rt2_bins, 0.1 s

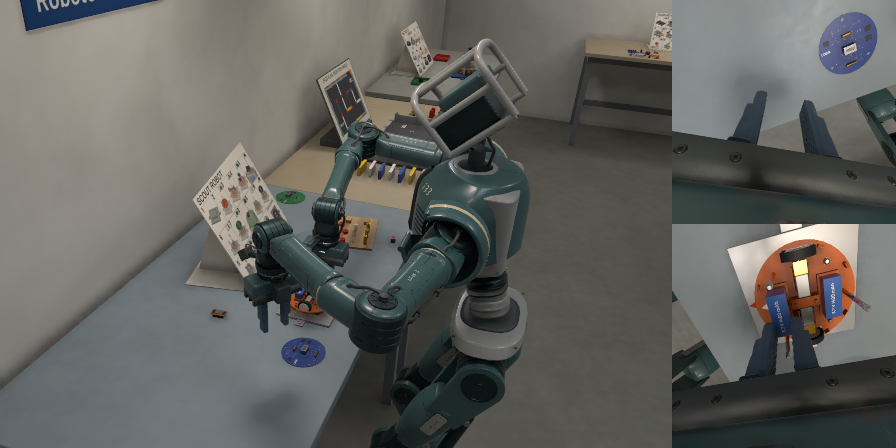R 360 65 925, 1 0 -100, 100 0 1, 17. L 357 379 1022, -1 0 -100, -60 -80 1, 37. Base. Camera -77 1322 1819, 27 -84 -48, -94 -33 4

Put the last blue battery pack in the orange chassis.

0 127 127 127 128 128 126 255 128 128 128 128 128 128 169 128 128 128
